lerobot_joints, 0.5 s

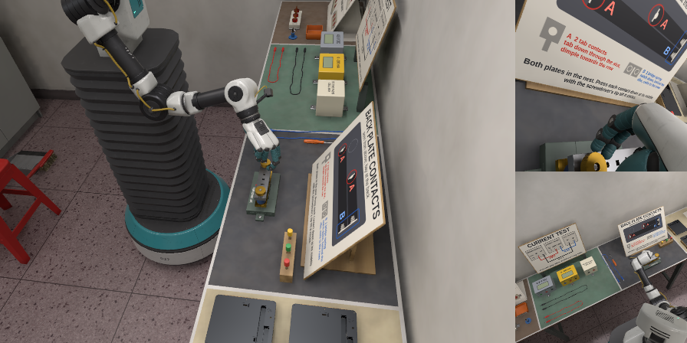R joints 24 8 85 -20 -81 31, 534 -363 92, -9 -12 -99, 80 -60 0, 32, tips 15 23 124, 23 70 126, 7 70 125, -10 42 58, -22 40 52. Torso joints 394. Base. Camera 676 -1169 877, -14 69 -71, 99 15 -5
{"j1.pos": 23.9, "j2.pos": 7.6, "j3.pos": 85.0, "j4.pos": -19.7, "j5.pos": -81.2, "j6.pos": 31.0, "grip.pos": 33, "thumb_x.pos": 14.5, "thumb_y.pos": 23.3, "thumb_z.pos": 123.9, "index_x.pos": 23.2, "index_y.pos": 70.3, "index_z.pos": 125.6, "middle_x.pos": 6.8, "middle_y.pos": 70.0, "middle_z.pos": 125.2, "ring_x.pos": -10.2, "ring_y.pos": 42.1, "ring_z.pos": 57.8, "little_x.pos": -21.9, "little_y.pos": 40.4, "little_z.pos": 52.4, "t1.pos": 393.8, "forward.pos": 0.0, "left.pos": 0.0, "turn_left.pos": 0.0}

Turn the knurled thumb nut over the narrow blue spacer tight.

{"j1.pos": 20.5, "j2.pos": 26.2, "j3.pos": 91.3, "j4.pos": 35.5, "j5.pos": -75.2, "j6.pos": -20.2, "grip.pos": 35, "thumb_x.pos": 14.5, "thumb_y.pos": 22.2, "thumb_z.pos": 123.9, "index_x.pos": 23.2, "index_y.pos": 70.9, "index_z.pos": 125.6, "middle_x.pos": 6.8, "middle_y.pos": 70.7, "middle_z.pos": 125.1, "ring_x.pos": -10.2, "ring_y.pos": 39.3, "ring_z.pos": 64.1, "little_x.pos": -21.1, "little_y.pos": 39.6, "little_z.pos": 57.6, "t1.pos": 393.8, "forward.pos": 0.0, "left.pos": 0.0, "turn_left.pos": 0.0}
